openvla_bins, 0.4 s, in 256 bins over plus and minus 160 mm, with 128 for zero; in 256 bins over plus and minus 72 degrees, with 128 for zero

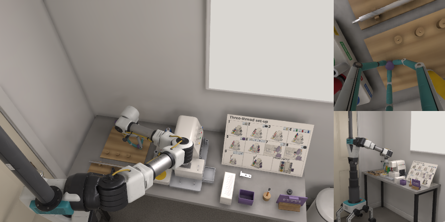R -162 205 1784, 9 63 77, -45 -66 60, 21, tips 0 -16 199, 15 9 199, -15 9 199. Base. Camera 2281, -9 -63 -77

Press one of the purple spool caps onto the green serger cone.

152 108 67 128 128 128 9 128 128 128 128 128 128 128 128 128 128 128 128
